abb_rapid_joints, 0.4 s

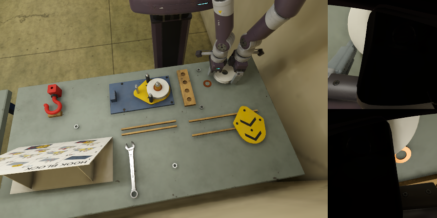R joints -54 53 45 62 0 21 -28, 297 137 39, -1 -1 -100, 99 -13 -1, 0. L joints 12 57 29 110 2 -16 -112, 313 246 40, 1 1 -100, -99 14 -1, 94. Torso joints 896. Base. Camera 792 -180 816, -39 6 -92, 15 99 0
T_ROB_R: MoveAbsJ [-54.0,53.4,44.9,61.9,0.0,20.6,-28.3], vmax, fine, tool0;
T_ROB_R: g_MoveTo 0.0;
T_ROB_L: MoveAbsJ [11.8,56.7,28.5,110.4,2.2,-16.5,-112.0], vmax, fine, tool0;
T_ROB_L: g_MoveTo 94.0;
Set_torso [895.6];
Set_base [0.0,0.0,0.0];

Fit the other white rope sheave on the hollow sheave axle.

T_ROB_R: MoveAbsJ [-44.6,39.2,53.0,76.0,0.1,11.7,-37.9], vmax, fine, tool0;
T_ROB_L: MoveAbsJ [-8.6,51.1,28.0,113.4,-0.4,-13.0,-88.8], vmax, fine, tool0;
